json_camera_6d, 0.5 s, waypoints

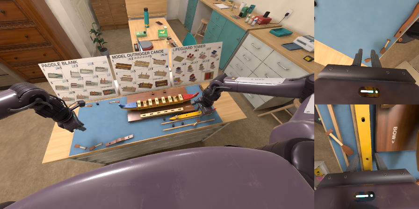R 296 58 738, 0 55 84, -21 -82 53, 46. L -416 125 582, 0 54 84, 66 63 -41, 24. Base. Camera 683, 0 -54 -84
{"right": {"position": [0.296, 0.058, 0.738], "rotation": [-0.977, 0.180, -0.117, -0.215, -0.819, 0.532], "gripper": 0.046}, "left": {"position": [-0.416, 0.125, 0.582], "rotation": [0.754, -0.553, 0.355, 0.657, 0.631, -0.412], "gripper": 0.024}, "base": [0.000, 0.000, 0.000]}

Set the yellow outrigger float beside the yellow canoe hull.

{"right": {"position": [0.295, 0.058, 0.738], "rotation": [-0.977, 0.180, -0.117, -0.215, -0.818, 0.534], "gripper": 0.000}, "left": {"position": [-0.416, 0.125, 0.582], "rotation": [0.754, -0.553, 0.355, 0.657, 0.631, -0.413], "gripper": 0.024}, "base": [0.000, 0.000, 0.000]}
